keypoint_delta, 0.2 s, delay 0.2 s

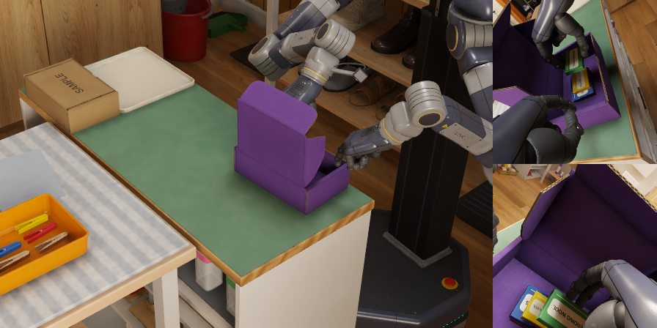R 120 1022 1477, -8 99 -8, -70 -11 -70, 37, tips 15 17 124, 24 70 125, 6 69 125, -10 42 56, -22 41 51. L 257 1015 1344, 3 100 -2, 89 -3 -46, 0, tips 33 -78 94, 29 -110 121, 5 -41 63, -10 -38 59, -22 -37 55. Base. Camera 1954, 1 59 80, 100 -1 0

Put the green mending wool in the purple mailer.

R487539465508495507529507528t500511499i499494499m500495498r500500500l501499501 L500500500t500500500i500500500m500500500r500500500l500500500 B500500500
